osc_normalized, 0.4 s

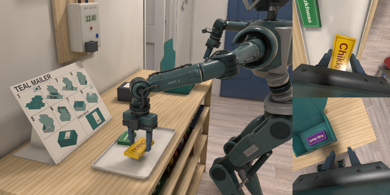R 403 -241 179, 34 0 -94, 0 -100 0, 40. L 295 743 57, 0 0 -100, -100 -4 0, 55. Base. Camera -172 1509 556, 47 -81 -34, -87 -50 0

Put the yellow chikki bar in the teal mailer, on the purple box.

[0.000, 0.000, 0.000, 0.000, 0.000, 0.000, 0.27, 0.086, -0.338, 0.245, 0.005, -0.001, 0.008, 0.10, 0.000, 0.000, 0.000]
